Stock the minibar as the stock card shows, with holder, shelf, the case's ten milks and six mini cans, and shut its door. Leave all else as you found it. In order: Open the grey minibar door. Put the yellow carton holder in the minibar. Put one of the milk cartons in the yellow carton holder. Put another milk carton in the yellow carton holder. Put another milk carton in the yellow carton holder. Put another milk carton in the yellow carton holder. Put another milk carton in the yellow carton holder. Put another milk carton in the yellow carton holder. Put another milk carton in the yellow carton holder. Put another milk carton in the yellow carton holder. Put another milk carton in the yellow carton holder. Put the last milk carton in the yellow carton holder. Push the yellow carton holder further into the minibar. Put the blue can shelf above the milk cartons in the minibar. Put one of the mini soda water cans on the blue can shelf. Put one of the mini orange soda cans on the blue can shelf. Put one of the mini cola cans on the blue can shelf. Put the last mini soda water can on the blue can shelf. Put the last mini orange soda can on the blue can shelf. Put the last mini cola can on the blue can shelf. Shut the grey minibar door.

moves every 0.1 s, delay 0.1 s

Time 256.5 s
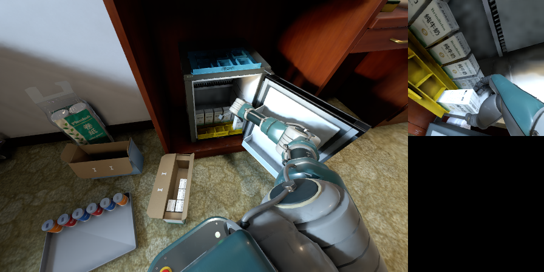C553 R556665415546588509485498599053t515513624i524580625m506580625r490540561l479539558e571598314 E468552

Rl500500501
hold
R500496499r500501501
R498481499r500501501
R496466495r500501501
R492467473
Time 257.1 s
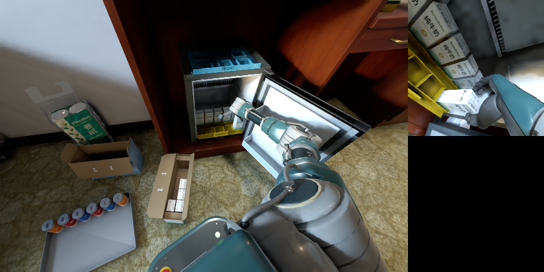C553 R555662415546588509485498599052t515513624i524580625m506580625r490540565l479539560e572596314 E468552

R485479450r500500501e534482484
R475489443
R467494445
R462498446
R459499447
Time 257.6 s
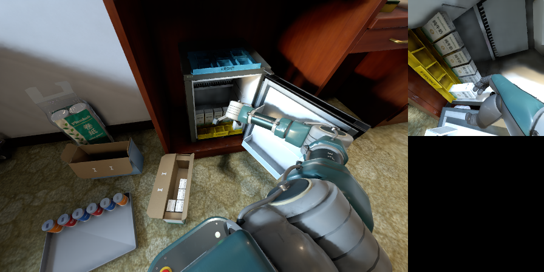C553 R545651393546588511484496599052t515513624i524580625m506580625r490540566l479539560e585589307 E468552

R457503449498496499500t500505500i500497500m500497500r500500499l500500499
R457506452496491499500t500502500i500498500m500498500r500501500l501500500
R456510454493483500500t500505500i500498500m500498500e494510499
R454513456491475500500t501516497i499492499m500492498r500501498l500500498e495506500
R453516457491471499500t499504500i500495500m500495500r500500501l499500500e493508500
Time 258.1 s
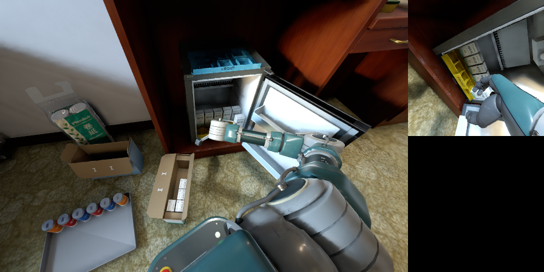C553 R522653366545588512470502596047t516516624i524579625m506578625r490540566l479539560e583596305 E468552

R453518457491470499500t499503500i500495500m500495500r500499501l500500501
R453519458491470500500t499499501i501497500m500497501l500500501
R453518459490470500500i500496500m500496500
R453518459490470500500t500503500i500496500m500495500
R454518459491470500500t500506500i500494500m500495500
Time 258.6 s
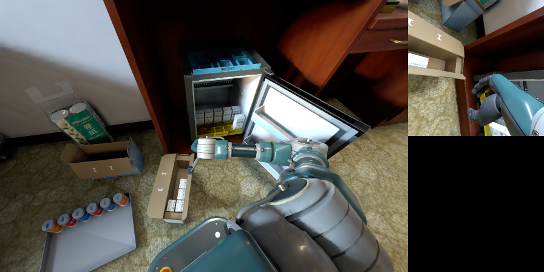C553 R495663344538590520425517564032t515523624i524571625m506570625r490540567l478539560e577603306 E468552

R454519460491470500500t500504500i500496500m500496500
R456520462491472500500t500503500i500496500m500495500
R466527470493478500500t500503500i500496500m500495500
R476535479495485501500t500504500i500496500m500495500
R487544489497493501500i500496500e486513495
